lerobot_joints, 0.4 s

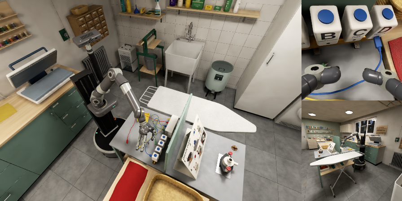R joints -48 37 -51 100 23 26 67, 761 44 995, 57 -19 -80, 1 -97 23, 32, tips 0 -29 158, 30 125 157, 0 27 160, -30 124 157. Torso joints 709. Base. Camera 1153 -302 2134, -47 46 -75, 73 68 -4
{"j1.pos": -48.0, "j2.pos": 37.4, "j3.pos": -51.3, "j4.pos": 99.6, "j5.pos": 22.5, "j6.pos": 26.2, "j7.pos": 66.6, "grip.pos": 21, "thumb_x.pos": 0.0, "thumb_y.pos": -28.8, "thumb_z.pos": 157.7, "index_x.pos": 30.3, "index_y.pos": 124.8, "index_z.pos": 157.0, "middle_x.pos": 0.0, "middle_y.pos": 26.8, "middle_z.pos": 159.9, "ring_x.pos": -30.3, "ring_y.pos": 124.4, "ring_z.pos": 156.8, "t1.pos": 708.9, "forward.pos": 0.0, "left.pos": 0.0, "turn_left.pos": 0.0}

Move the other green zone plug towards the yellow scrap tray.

{"j1.pos": -60.4, "j2.pos": 45.8, "j3.pos": -57.7, "j4.pos": 102.7, "j5.pos": 23.8, "j6.pos": 22.8, "j7.pos": 93.0, "grip.pos": 21, "thumb_x.pos": 0.0, "thumb_y.pos": -28.8, "thumb_z.pos": 157.8, "index_x.pos": 30.3, "index_y.pos": 124.7, "index_z.pos": 157.1, "middle_x.pos": 0.0, "middle_y.pos": 27.0, "middle_z.pos": 160.1, "ring_x.pos": -30.3, "ring_y.pos": 123.6, "ring_z.pos": 157.4, "t1.pos": 709.2, "forward.pos": 0.2, "left.pos": 0.0, "turn_left.pos": 0.0}
